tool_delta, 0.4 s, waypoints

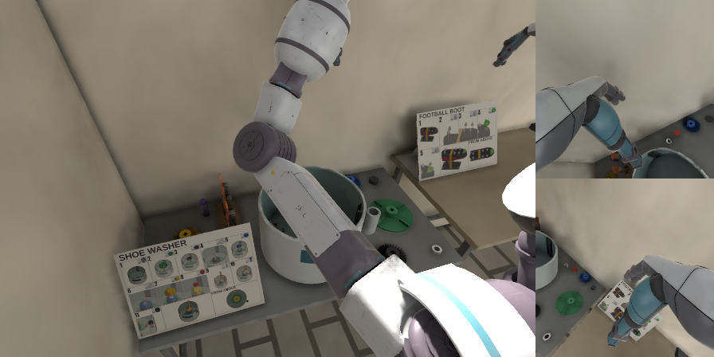R 720 357 835, 1 100 0, -48 0 88, 119, tips 21 -14 152, 34 130 154, 9 130 155. L 164 321 913, 0 100 0, 27 0 -96, 119, tips 21 14 152, 34 -129 154, 9 -130 154. Base. Camera 1021, -2 67 74, 100 3 0

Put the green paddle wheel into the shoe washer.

R656430498500499443500t500500500i500500500m499500500 L499501500500500500500t500500500 B500500500
